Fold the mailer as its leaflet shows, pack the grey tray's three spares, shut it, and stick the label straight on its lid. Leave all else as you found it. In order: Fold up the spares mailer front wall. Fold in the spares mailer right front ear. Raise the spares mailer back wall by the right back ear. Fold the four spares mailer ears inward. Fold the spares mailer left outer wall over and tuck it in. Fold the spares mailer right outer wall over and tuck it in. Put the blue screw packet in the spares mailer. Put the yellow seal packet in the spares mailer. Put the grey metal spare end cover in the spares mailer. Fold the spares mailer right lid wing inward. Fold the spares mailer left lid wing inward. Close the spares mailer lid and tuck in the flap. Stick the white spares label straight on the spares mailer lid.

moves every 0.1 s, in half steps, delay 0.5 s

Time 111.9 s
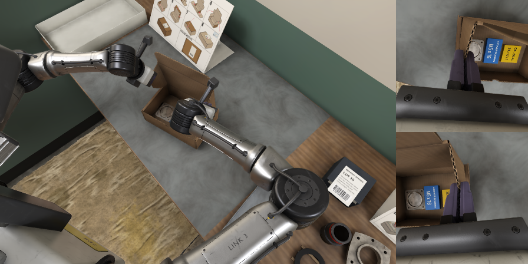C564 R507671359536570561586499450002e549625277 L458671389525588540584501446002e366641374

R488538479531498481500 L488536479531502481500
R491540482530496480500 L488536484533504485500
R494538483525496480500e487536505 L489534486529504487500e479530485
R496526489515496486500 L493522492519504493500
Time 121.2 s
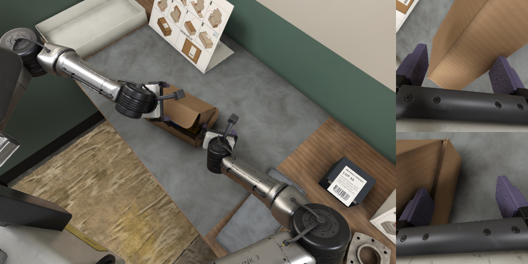C564 R518696351505561579596518481094e559628257 L473670364528584546497548412094e385623374

L505526513484498512500
L505526513494500506500
L504530511502500499500
L502532508509498495500
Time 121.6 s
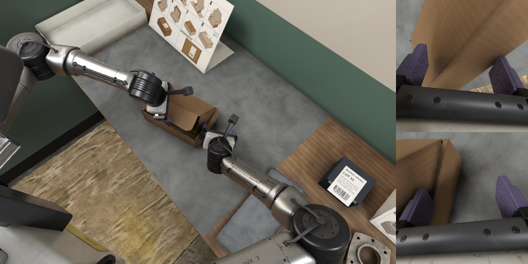C564 R518696351504561579596519481094e559628257 L474677366516596524491525404094e388625373

L500534504510498494500
R496510498 L498534501
R498496497e498482508 L495534496503500498500
R501480497 L494532494
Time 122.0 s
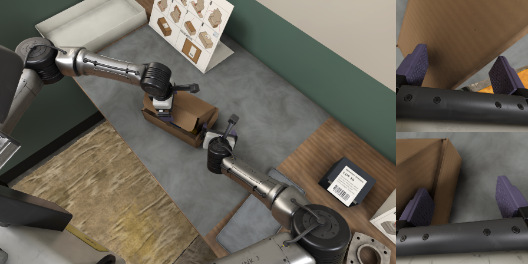C564 R518696351504561579596519481094e559628257 L476682368509599513490514402094e391628373

R499478498 L495522496
R502490499
hold
R500500500
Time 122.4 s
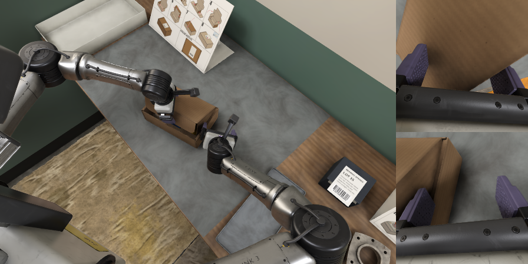C564 R518695351504561579596518481094e559627257 L476687369511598519490520402094e391631373

R505496497501500497460 L497506499498498501500
R534484482498496492460 L493508492493496504500
R563474462494492483460 L489514486486494508500
R576476445492492472500e519472430 L491522485478496511500
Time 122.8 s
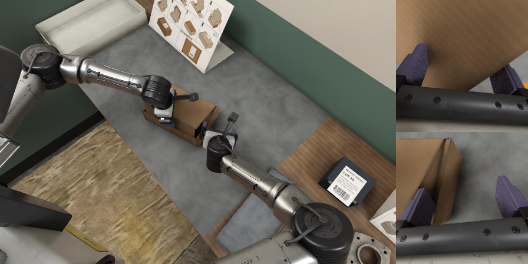C564 R518693350505562579597516480094e559624258 L475690368512597519490521403094e390633372

R569488435491492466460e517496424 L493528488475498513500
R562496432489492462460e515512421 L496528493478498511500
R564498431489494462460e513510420 L498526497485500509500
R565498433489494462467e510514419 L499522498491500505500
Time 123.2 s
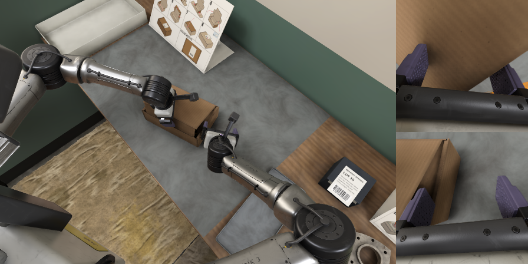C564 R522690348507562578598512482090e561620252 L475691367510598517491518402094e391633372

R563496434489494462500e504512421 L499516498
R565498433489494462500e501510420 L499516498498500501500
R564498431489494462500e498508419 L498508501
R564496431490494464500e494510420 L498478508501504502500
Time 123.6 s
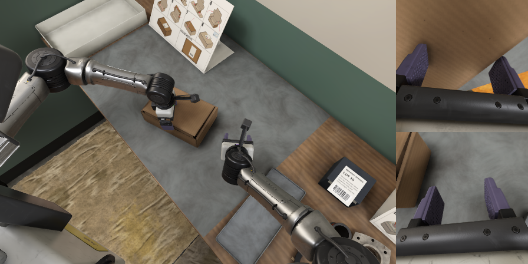C564 R538688333520565574598483489049e564620235 L474696365501600502492502400094e393637371

R565494433490494464500e489514420 L496444521501512502500
R564494436489494462500 L495434545500524500500
R564494436489494462500 L493452565500532500500
R563494434489494462500 L492472572500536500500
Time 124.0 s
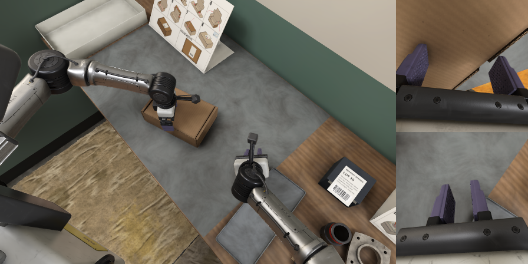C564 R552687319534563570590457495025e565623219 L474697366501600500492500400094e393637371

R562494432490494464500 L494480571500538500500
R563494434490492464500 L492480572500538500500e505482501
R563494434489492462500 L492482568501534502500
R563494434489494462500 L496488544503522501500
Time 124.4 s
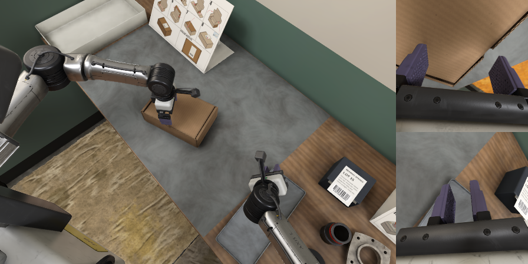C564 R565686305547558567576435504025e562625202 L473686374500600500477500403094e391631372

R563494434489494462500
R568494438490494464500
R571498451491494466500 L499500498500500500500
R577508489493496474500
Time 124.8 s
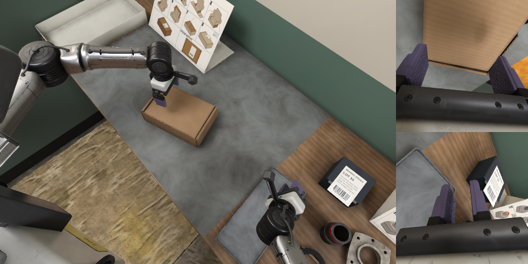C564 R578684291557549566555418513025e557626187 L471682389500600499453499412094e392628372

R574518523497498483500
R548514529
R517506513
hold
